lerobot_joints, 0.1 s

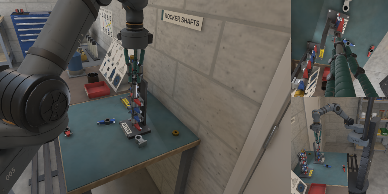R joints -12 -58 42 67 -24 84 46, 371 454 278, 0 1 -100, -2 -100 -1, 25. Torso joints 869. Base. Camera 428 -250 608, -1 86 -51, 100 3 3
{"j1.pos": -11.6, "j2.pos": -57.9, "j3.pos": 41.7, "j4.pos": 67.0, "j5.pos": -24.3, "j6.pos": 84.3, "j7.pos": 46.3, "grip.pos": 20, "t1.pos": 868.7, "forward.pos": 0.0, "left.pos": 0.0, "turn_left.pos": 0.0}

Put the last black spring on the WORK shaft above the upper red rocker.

{"j1.pos": -7.0, "j2.pos": -63.3, "j3.pos": 46.0, "j4.pos": 67.1, "j5.pos": -22.3, "j6.pos": 78.5, "j7.pos": 49.2, "grip.pos": 15, "t1.pos": 869.6, "forward.pos": -0.1, "left.pos": 0.0, "turn_left.pos": 0.0}
